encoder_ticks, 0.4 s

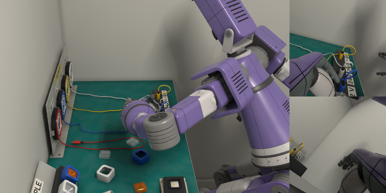R joints -29 13 -3 134 7 37 -3, 298 -161 23, 93 16 -34, 34 6 94, 96, tips 15 -12 123, 21 106 124, 4 106 125, -13 107 122. L joints 87 93 -75 128 138 -37 -15, 343 173 67, -38 -64 -66, -86 51 -1, 13, tips 15 -27 125, 15 -67 126, 7 -44 71, -10 -41 65. Torso joints 317. Base. Camera -412 1272 954, 52 -68 -52, -79 -61 2
1719,2201,2019,3569,2133,2464,2012,96,15,-12,123,21,106,124,4,106,125,-13,107,122,3034,3101,1198,3508,3617,1632,1873,13,15,-27,125,15,-67,126,7,-44,71,-10,-41,65,317,0,0,2048

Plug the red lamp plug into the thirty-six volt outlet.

1719,2201,2018,3568,2133,2464,2012,96,15,-12,123,21,106,124,4,106,125,-13,107,122,3102,3142,1313,3490,3545,1509,1949,13,15,-27,125,15,-67,126,7,-44,74,-10,-40,66,317,0,0,2048
